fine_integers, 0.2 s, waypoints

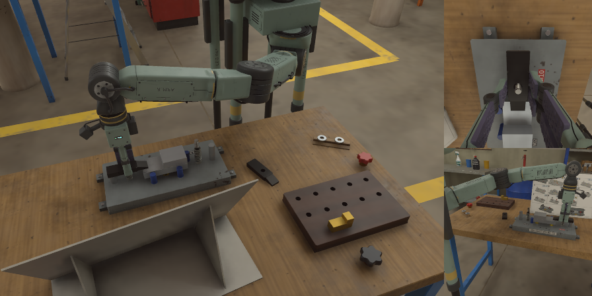R 461 -598 82, 0 0 -100, -100 5 0, 32. Base. Camera 1218 -601 731, -72 26 -65, 36 93 -2
46058,-59840,8228,-21688,22693,23,3173,0,0,0

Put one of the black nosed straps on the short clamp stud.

45915,-59841,8128,-21692,22706,37,4392,-13,-10,-5
